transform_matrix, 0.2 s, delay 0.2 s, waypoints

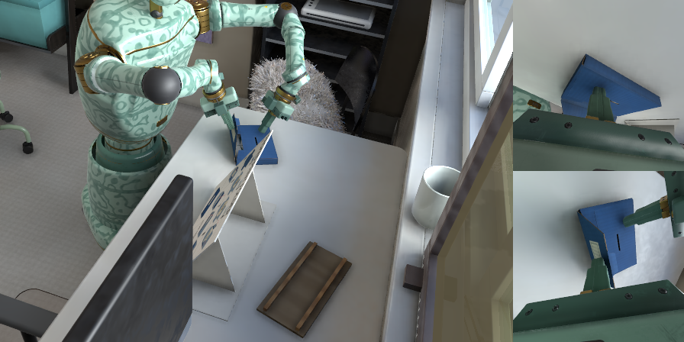R 437 6 92, 31 25 -92, 72 57 40, 0. L 499 117 38, -25 -44 -86, 86 -51 1, 0. Base. Camera 1115 -1160 1065, -33 68 -65, 86 50 9
right matrix: -0.623 0.718 0.311 0.437 0.782 0.569 0.253 0.006 0.005 0.401 -0.916 0.092; gripper: 0.000
left matrix: 0.439 0.861 -0.255 0.499 0.739 -0.508 -0.443 0.117 -0.511 0.007 -0.859 0.038; gripper: 0.000
base: 0.000 0.000 0.000

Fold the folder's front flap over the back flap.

right matrix: -0.624 0.718 0.310 0.444 0.782 0.570 0.253 0.012 0.005 0.400 -0.916 0.069; gripper: 0.033
left matrix: 0.443 0.859 -0.256 0.499 0.742 -0.511 -0.434 0.118 -0.503 0.002 -0.864 0.035
